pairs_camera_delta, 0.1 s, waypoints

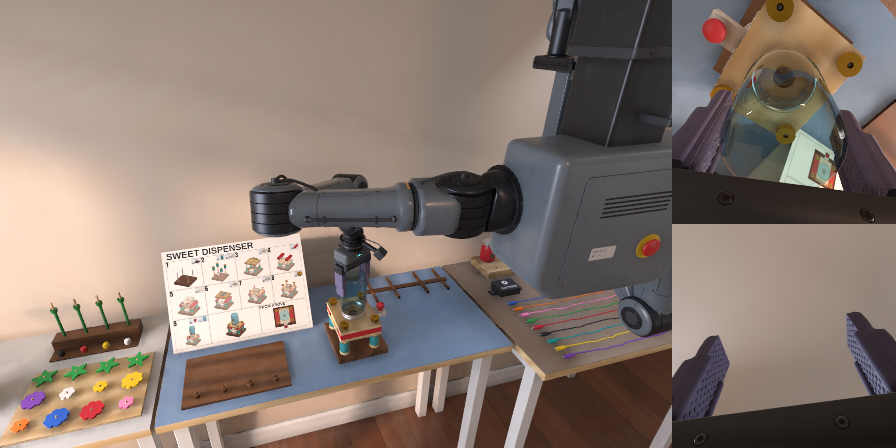R 607 -225 1260, -28 -67 69, -86 50 14, 94. L 47 170 1089, 2 90 44, -74 32 -60, 79. Base. Camera 845, -2 -90 -44

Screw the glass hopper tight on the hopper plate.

R: rotation rx=-0.5 ry=+0.3 rz=+0.0 | L: position x=+0 y=+1 z=+0 rotation rx=+0.0 ry=+0.1 rz=+0.0 grip=-21 | base forward=+0 left=+0 turn_left=+0.0
